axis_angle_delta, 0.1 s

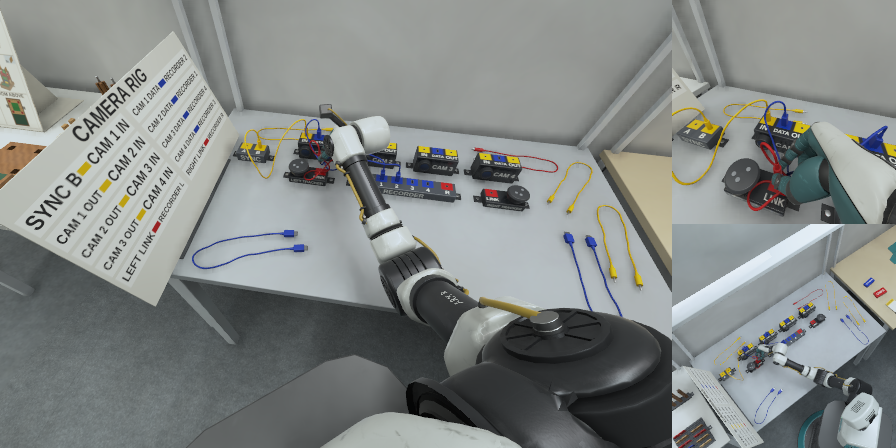R 665 -328 867, 33 45 -83, 80 -60 -1, 0, tips 15 37 124, 16 57 126, 7 45 63, -10 43 56, -22 42 51. Base. Head -29 50. Camera 89 -41 1403, 52 -31 -80, -48 -88 3

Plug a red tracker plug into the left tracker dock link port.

position: 0.5 -0.4 -1.4; rotation: 0.63 -0.77 -0.03 1.1; gripper: 0.0; thumb: 0.1 1.5 -0.5; index: 0.3 -1.8 -0.7; middle: -0.1 0.0 0.0; ring: 0.0 0.0 0.0; little: 0.0 0.0 0.0
base: 0.0 0.0 0.0
